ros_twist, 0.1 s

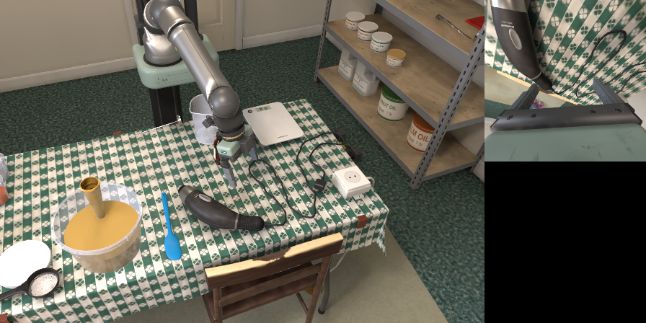R 765 83 145, 17 19 -97, -63 77 4, 110. Base. Camera 1511 -201 965, -67 25 -70, 34 94 1

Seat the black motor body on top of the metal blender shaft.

twist: {linear: {x: -0.004, y: -0.227, z: -0.022}, angular: {x: -0.20, y: 0.18, z: -0.30}}
gripper: {position: 0.110}
cmd_vel: {linear: {x: 0.000, y: 0.000}, angular: {z: 0.00}}
